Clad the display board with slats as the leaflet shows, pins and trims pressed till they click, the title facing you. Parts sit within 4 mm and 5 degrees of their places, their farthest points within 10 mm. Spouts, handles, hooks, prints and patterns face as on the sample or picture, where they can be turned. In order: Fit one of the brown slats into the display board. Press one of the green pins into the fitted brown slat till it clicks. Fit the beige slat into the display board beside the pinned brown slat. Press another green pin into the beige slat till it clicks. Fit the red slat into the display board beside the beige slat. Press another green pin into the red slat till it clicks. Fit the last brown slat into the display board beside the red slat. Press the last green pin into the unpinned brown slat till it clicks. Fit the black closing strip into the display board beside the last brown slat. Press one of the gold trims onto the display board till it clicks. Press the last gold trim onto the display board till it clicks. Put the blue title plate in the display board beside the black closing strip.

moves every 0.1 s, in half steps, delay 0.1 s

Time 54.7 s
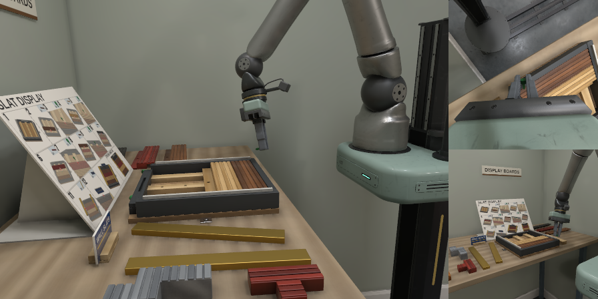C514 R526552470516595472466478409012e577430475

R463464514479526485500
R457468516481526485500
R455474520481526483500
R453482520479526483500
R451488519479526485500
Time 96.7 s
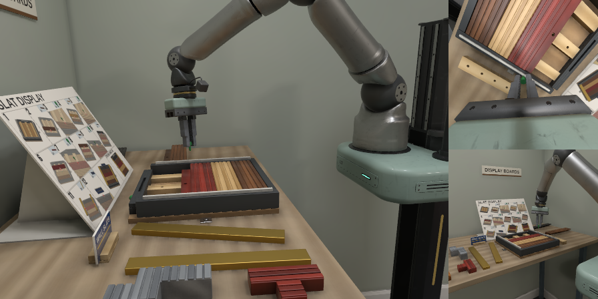C514 R476551473506599487431495428012e549452456

R497500452504464504500
R497500452504466504500
R499500452504466504500
R499502450504466506500
R499506452504466506500
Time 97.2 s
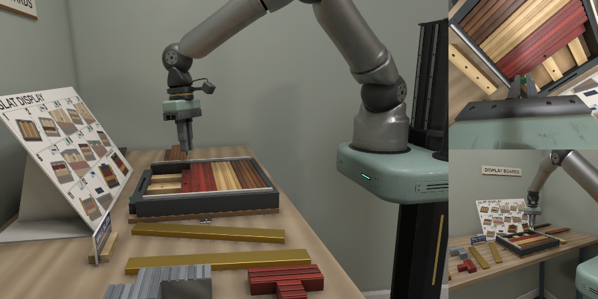C514 R475551459505600493459496409012e552452451

R499508452504464504500
R498510454504464504500
R496514456504466506500
R498522460504468504500
R500528468504468504500
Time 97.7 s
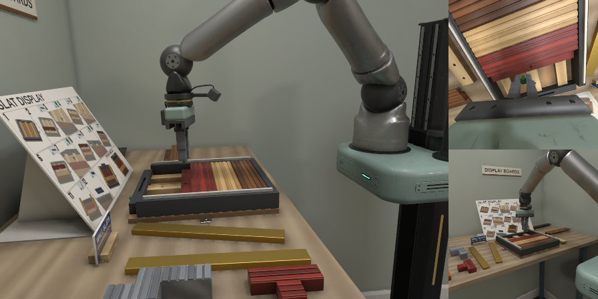C514 R475554446502600498492498400012e554453447

R499524480502474504500
R501518490500484502500
R500512496500492500500e498506492
hold
R500502500500498502500
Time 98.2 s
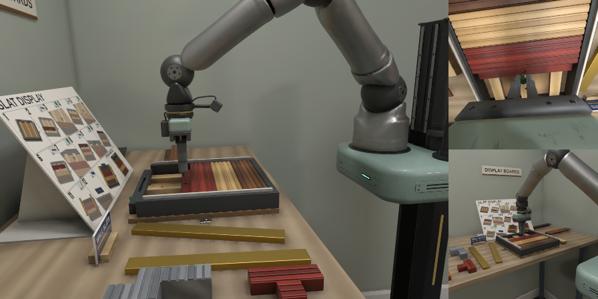C514 R475559442500600499509499400012e553455444

hold
R500500500500500500500
hold
hold
R504514498502500506500
R506526496503500510500
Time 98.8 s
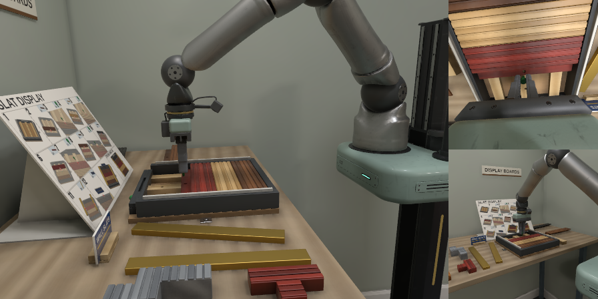C514 R474559442499600500510500400012e553455444

R506526496502500508500
R502524498
R500524500
R500526500
R500530500
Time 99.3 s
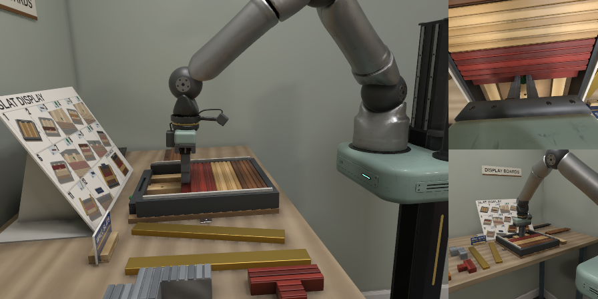C514 R475566442494600501510501400012e553455442

R500532500
R500532500
hold
hold
R500518500
R500504500
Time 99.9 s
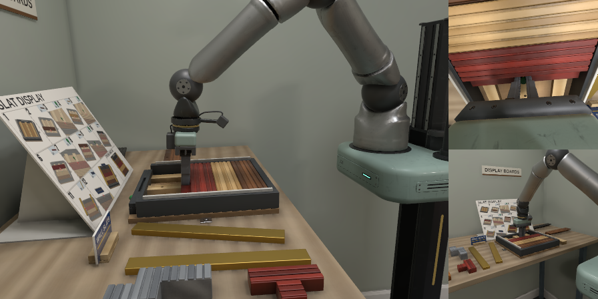C514 R475567442494600500510500400012e552456442

R500500500
R500498500
hold
hold
R500498500502500500510
hold
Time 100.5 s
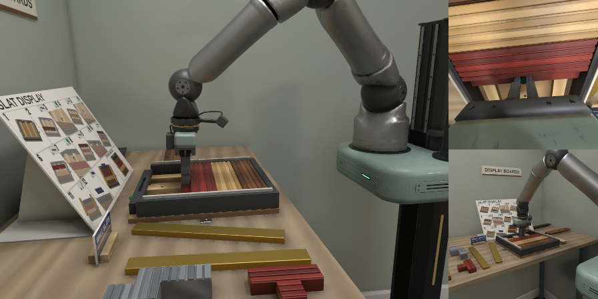C514 R475566442495600500510501400013e553456442

hold
hold
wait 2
R498486500498500494500
R496476500499500488479
R496482500
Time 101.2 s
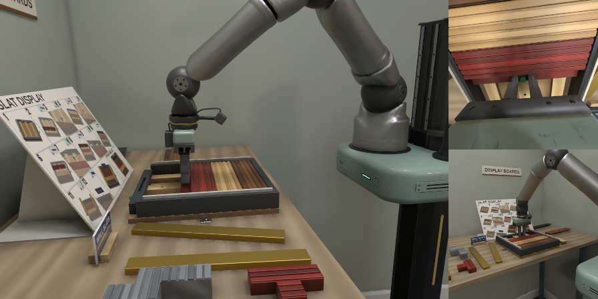C514 R475564442498600501510501401019e553456442

hold
hold
hold
R500508500
R500514500
R500518500
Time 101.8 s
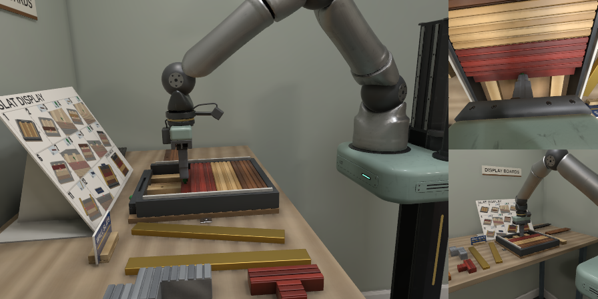C514 R475563442500600501510501401000e552457443

R500526500
R500532502500500498500
R500534506
R500530506
hold
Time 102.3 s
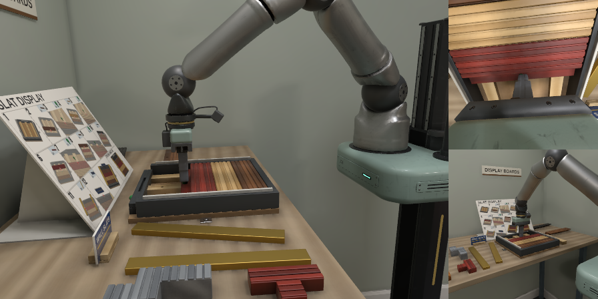C514 R475565441500600499510499401000e551457443

hold
R499506510
R499482514504496498500
R497462528506486496500e506490504
R494452536508476494510
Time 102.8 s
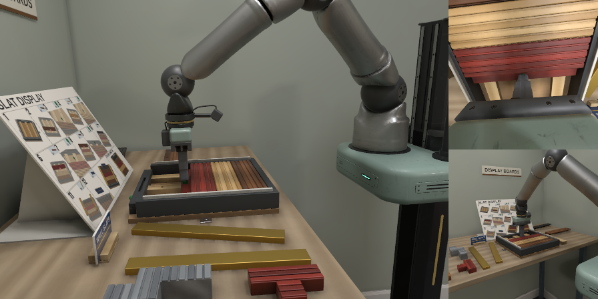C514 R475563442501600501511501401000e551457444

R489464554512470493507
R486476569513466491513
R486486575513464489500
R486492575513464489511
R488494575513466491500
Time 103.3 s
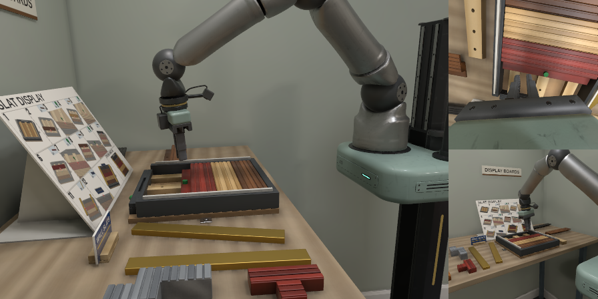C514 R472554458507599512539508408013e549456449

R486496577513466491511
R486498577513466491500
R486498575513466491511
R488498575513464491500e485512513
R488500577515464491511
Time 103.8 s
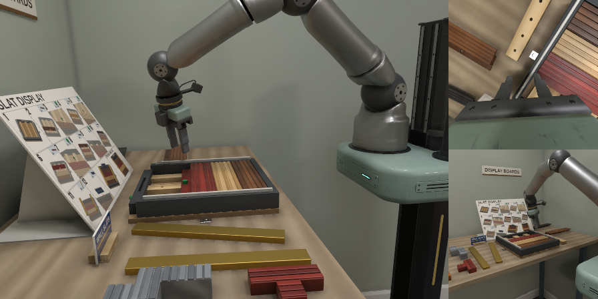C514 R468553479510596526568513428046e544458455

R486502577515466491500
R486502577513466491510
R486502575513466491500
R488502575513466491507
R486504577513464491500
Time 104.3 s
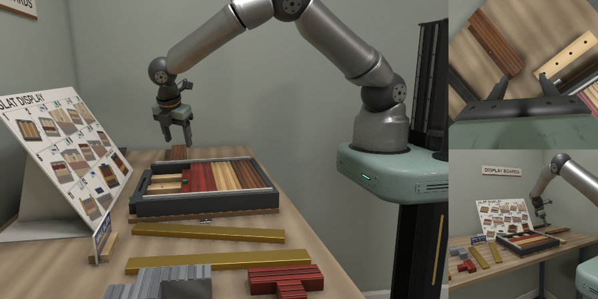C514 R464553500507591541589512456067e540460461

R486506577513464491500
R488510575513466491500
R488514573513466491500
R488520569513466491500
R489526561512468493500e485516509
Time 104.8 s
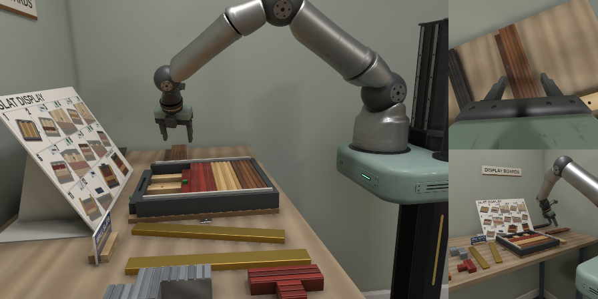C514 R461556522500585552599506490074e536462467

R492528542510474495500
R497524524506482496500
R497514514504490498500
R498506506502496498500
hold
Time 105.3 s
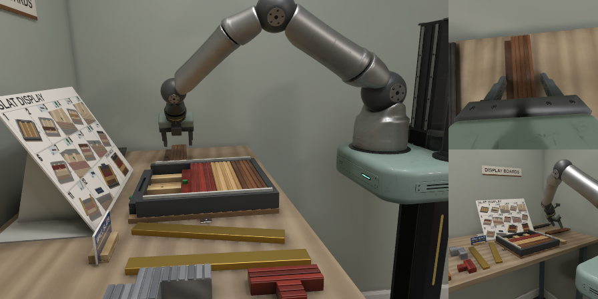C514 R459562532493581558599501512074e534466469

hold
R500500500
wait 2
R500522498
R502542498
R502542498
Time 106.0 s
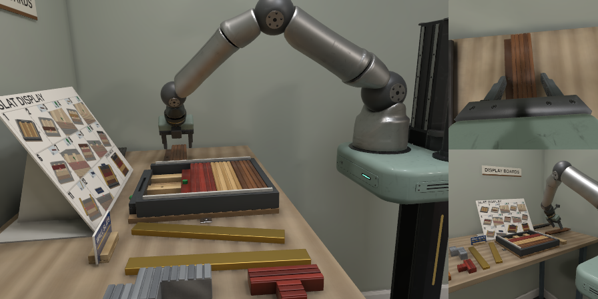C514 R459565532493581558599500512074e533467469

R500530500
R500518500
hold
hold
R500498500500500500460
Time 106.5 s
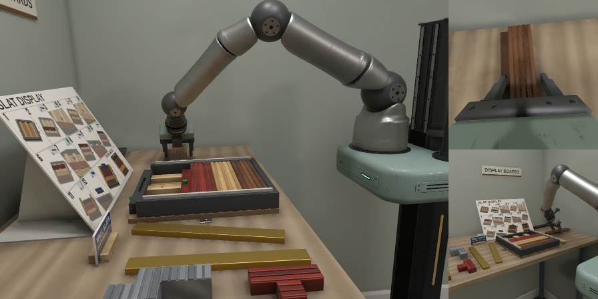C514 R459571532493581558599500512074e530471469

R500500500500500500460
R500500500500500500460
R500500500500500500490
R500500500500500500490
R500500500500500500490
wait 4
R500474494
R501448484
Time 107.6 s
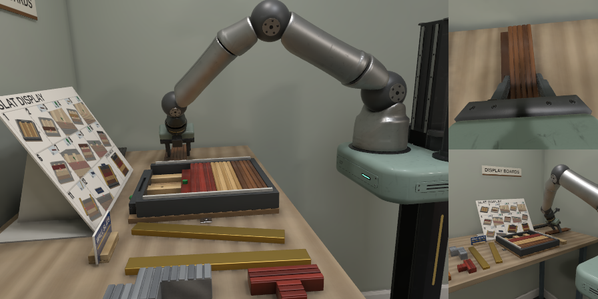C514 R459571532493581558599500512055e531471469

R504436462
R505438438500502500500
R508450416
R509466404
R509480398e527490447
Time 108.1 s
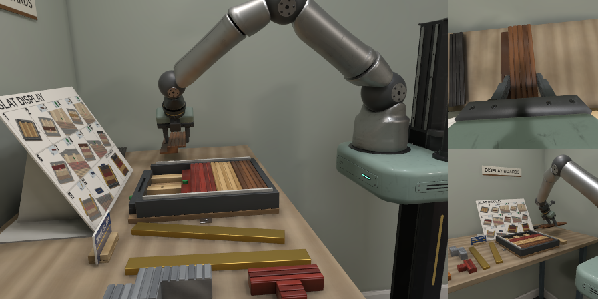C514 R461555516493581558599500511055e538461463

R509486398e525494447
R511490398e523498451
R509494398
R509496396
R509496396
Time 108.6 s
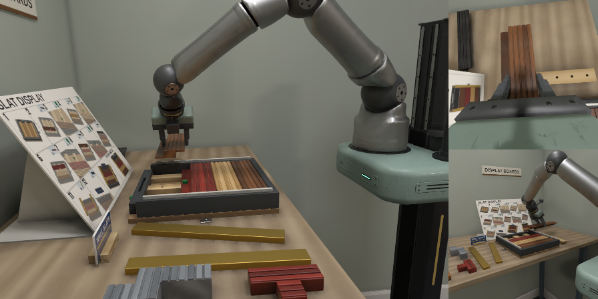C514 R463552488493581558599500511055e545460449

R511498398500502500500
R511500398
R509502398
R509502398e510522458
R509504400e510526458
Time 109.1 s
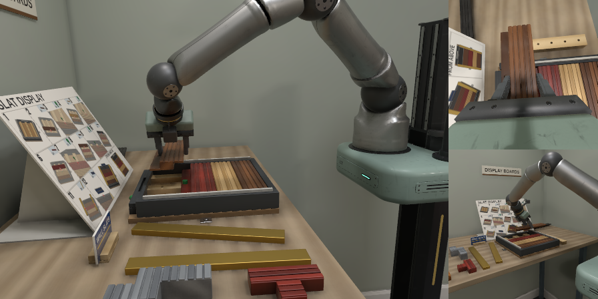C514 R466552459494581558599500510055e549463439

R509506406e506526464
R508508430e503524472
R505510452
R501508474
R501502488
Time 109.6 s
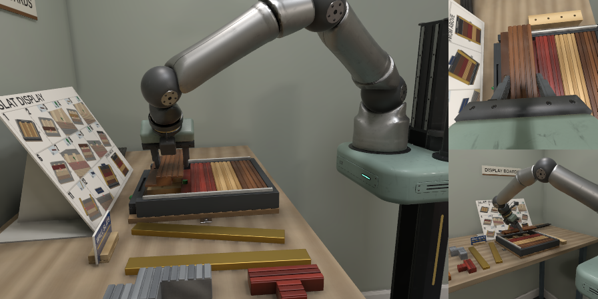C514 R468554439494581558599500510055e551469430

hold
R500500500
hold
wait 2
R500508502
R498518502
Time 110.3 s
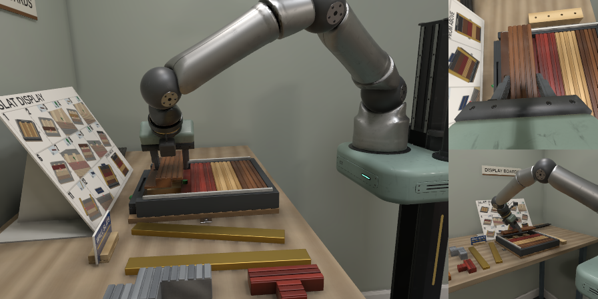C514 R468555439494581558599500510055e551470429

R498526502
R500532500
R502534500
R500532500500502500510
R500518500500502500506
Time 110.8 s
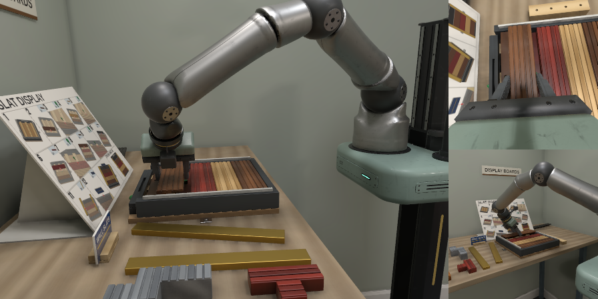C514 R468562439494581558599500510055e549474428

hold
hold
hold
hold
R498494506501500490500
R497490510501500480500
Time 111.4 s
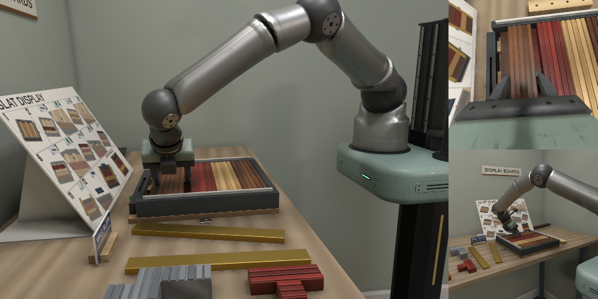C514 R468564439494581558600500509061e548475428

R495488514501500478500
R499488512503500480500
R505492512503500486500
R511500513
R518498509
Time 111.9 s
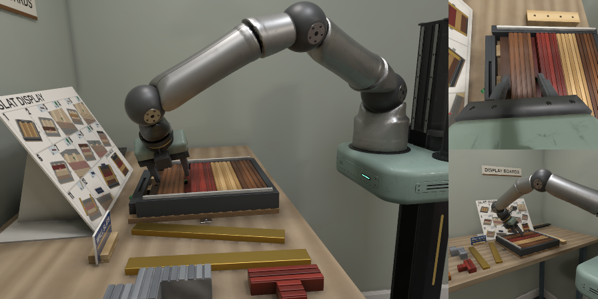C514 R468562442508580560598483509061e542479432

R522500505
R514500503
hold
R496500500
R492498500
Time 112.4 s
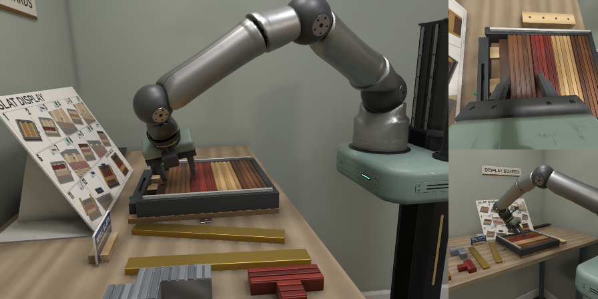C514 R472562444508580560598483509061e545475432

hold
hold
hold
R498484498498504502500
R494470498496510504500
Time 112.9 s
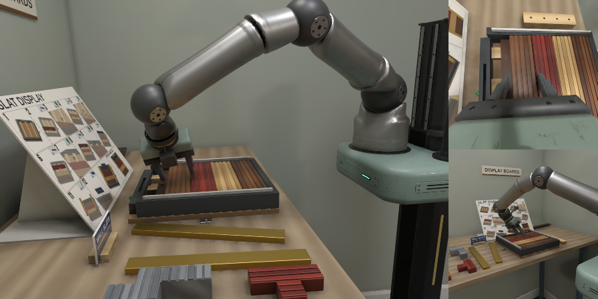C514 R471561444509580560598483509061e544476432

R488472497494520508500
R482484495493530512497
R480492491491534514500
R478496491491534514497
R476498491491534512500
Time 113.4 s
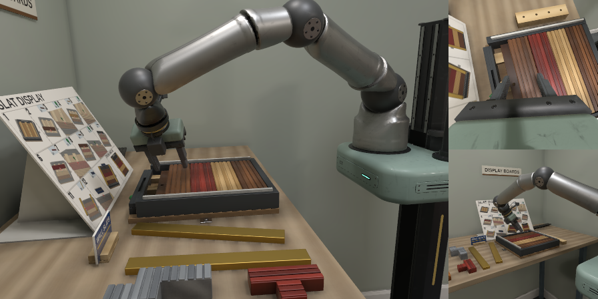C514 R467556442514584553599491489058e541477436

R476500493489534511495
R476500493489534513500
R476498493491534514496
R474500491491534512500
R474500493489534513496
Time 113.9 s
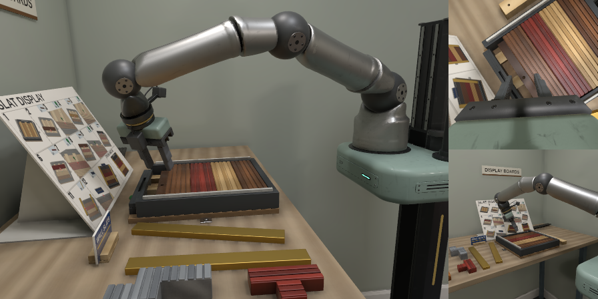C514 R460555440518590539590500457046e535483440

R476502493489534513500
R476502491491534514496
R476504491491534512500
R476504491489534513496
R476504493489536513500
